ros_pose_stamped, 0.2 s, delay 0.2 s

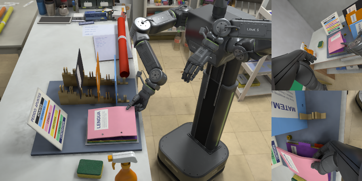R 641 48 79, 98 16 -9, -6 -20 -98, 0, tips 13 32 104, 20 44 105, 5 44 105, -9 36 47, -18 35 43. L 443 223 306, 0 0 -100, -100 0 0, 81, tips 13 10 103, 18 -89 104, 3 -90 105, -11 -90 102, -24 -88 86. Base. Camera 1166 801 990, -45 -60 -66, -80 59 1
right_pose: {position: {x: 0.6408, y: 0.0482, z: 0.0791}, orientation: {x: -0.607, y: 0.422, z: -0.483, w: 0.469}}
right_gripper: {position: 0.0000}
right_thumb: {thumb_x: 0.0126, thumb_y: 0.0324, thumb_z: 0.1037}
right_index: {index_x: 0.0198, index_y: 0.0443, index_z: 0.1053}
right_middle: {middle_x: 0.0049, middle_y: 0.0444, middle_z: 0.1049}
right_ring: {ring_x: -0.0087, ring_y: 0.0362, ring_z: 0.0471}
right_little: {little_x: -0.0181, little_y: 0.0351, little_z: 0.0429}
left_pose: {position: {x: 0.4435, y: 0.2232, z: 0.3058}, orientation: {x: 0.708, y: -0.707, z: 0.000, w: 0.001}}
left_gripper: {position: 0.0806}
left_thumb: {thumb_x: 0.0126, thumb_y: 0.0103, thumb_z: 0.1033}
left_index: {index_x: 0.0178, index_y: -0.0890, index_z: 0.1043}
left_middle: {middle_x: 0.0034, middle_y: -0.0895, middle_z: 0.1052}
left_ring: {ring_x: -0.0106, ring_y: -0.0901, ring_z: 0.1021}
left_little: {little_x: -0.0237, little_y: -0.0879, little_z: 0.0857}
base: {forward: 0.0000, left: 0.0000, turn_left: 0.000}

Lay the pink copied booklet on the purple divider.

right_pose: {position: {x: 0.6406, y: 0.0498, z: 0.0773}, orientation: {x: -0.623, y: 0.435, z: -0.472, w: 0.448}}
right_thumb: {thumb_x: 0.0203, thumb_y: 0.0729, thumb_z: 0.0737}
right_index: {index_x: 0.0143, index_y: 0.0213, index_z: 0.0919}
right_middle: {middle_x: 0.0036, middle_y: 0.0229, middle_z: 0.0907}
right_ring: {ring_x: -0.0090, ring_y: 0.0356, ring_z: 0.0465}
right_little: {little_x: -0.0178, little_y: 0.0351, little_z: 0.0430}
left_pose: {position: {x: 0.4434, y: 0.2230, z: 0.3058}, orientation: {x: 0.707, y: -0.707, z: 0.000, w: 0.001}}
